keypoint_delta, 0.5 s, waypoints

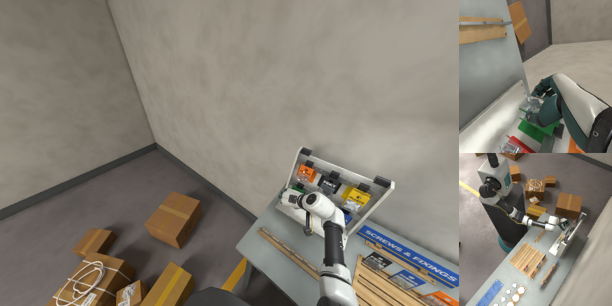R 302 656 461, 42 77 47, -86 17 48, 40, tips 15 19 124, 21 69 124, 4 79 126, -13 74 122, -27 72 109. Base. Camera 751, 0 60 80, 100 0 0

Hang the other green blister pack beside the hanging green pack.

R516508515487502508513497493t498510498i500500500m501492498r501497499l500500500 B500500500
